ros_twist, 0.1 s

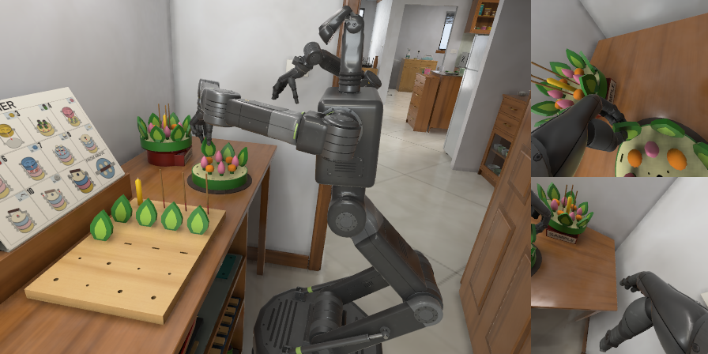R 283 -413 273, 0 0 -100, 93 -37 0, 96, tips 15 -12 123, 21 106 124, 4 106 125, -13 107 122, -28 104 102. L 535 -147 121, -19 15 -97, -73 64 25, 4, tips 15 -38 124, 24 -57 125, 6 -56 125, -10 -43 56, -22 -42 51. Base. Camera 25 1026 536, 20 -89 -40, -97 -24 5

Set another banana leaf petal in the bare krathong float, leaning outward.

right_twist: {linear: {x: 0.000, y: 0.000, z: 0.000}, angular: {x: 0.00, y: 0.00, z: 0.00}}
right_gripper: {position: 0.096}
right_thumb: {thumb_x: 0.000, thumb_y: 0.000, thumb_z: 0.000}
right_index: {index_x: 0.000, index_y: 0.000, index_z: 0.000}
right_middle: {middle_x: 0.000, middle_y: 0.000, middle_z: 0.000}
right_ring: {ring_x: 0.000, ring_y: 0.000, ring_z: 0.000}
right_little: {little_x: 0.000, little_y: 0.000, little_z: 0.000}
left_twist: {linear: {x: 0.000, y: 0.003, z: -0.023}, angular: {x: 0.00, y: 0.00, z: 0.00}}
left_gripper: {position: 0.000}
left_thumb: {thumb_x: 0.000, thumb_y: 0.000, thumb_z: 0.000}
left_index: {index_x: 0.000, index_y: 0.000, index_z: 0.000}
left_middle: {middle_x: 0.000, middle_y: 0.000, middle_z: 0.000}
left_ring: {ring_x: 0.000, ring_y: 0.000, ring_z: 0.000}
left_little: {little_x: 0.000, little_y: 0.000, little_z: 0.000}
cmd_vel: {linear: {x: 0.000, y: 0.000}, angular: {z: 0.00}}
